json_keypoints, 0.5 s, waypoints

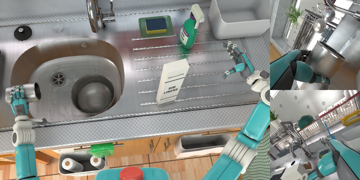R 419 -293 1068, 29 95 -7, 96 -30 0, 63, tips 10 -25 70, 14 87 70, 2 88 71, -8 88 69, -21 83 54. L 480 359 815, 80 13 -59, -59 -6 -81, 63, tips 8 1 83, 14 -72 80, 3 -72 81, -8 -72 80, -18 -70 66. Camera 102 -11 1676, 38 -4 -92, -11 -99 0
{"right": {"points": [383.5, -407.2, 1077.1, 379.0, -280.5, 1068.6, 458.7, -305.1, 1068.4], "thumb": [10.1, -24.5, 69.6], "index": [14.2, 87.3, 70.4], "middle": [2.5, 87.6, 71.2], "ring": [-8.1, 88.1, 68.8], "little": [-20.6, 83.3, 53.9]}, "left": {"points": [384.2, 343.8, 885.9, 455.4, 356.8, 781.5, 504.4, 361.5, 848.8], "thumb": [8.2, 0.9, 82.8], "index": [13.7, -72.3, 79.9], "middle": [2.9, -72.4, 81.3], "ring": [-8.0, -71.5, 79.9], "little": [-18.5, -70.0, 66.3]}}

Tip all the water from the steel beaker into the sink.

{"right": {"points": [383.4, -406.9, 1077.2, 378.9, -280.2, 1068.8, 458.5, -304.8, 1068.5], "thumb": [10.2, -25.1, 70.2], "index": [14.3, 87.4, 70.3], "middle": [2.5, 87.0, 71.5], "ring": [-8.1, 88.2, 68.7], "little": [-20.6, 83.6, 54.0]}, "left": {"points": [369.1, 371.5, 899.9, 438.0, 343.5, 799.6, 482.3, 364.9, 847.6], "thumb": [9.3, -39.1, 76.8], "index": [13.7, -59.3, 82.9], "middle": [3.3, -59.2, 82.1], "ring": [-6.7, -57.0, 82.2]}}
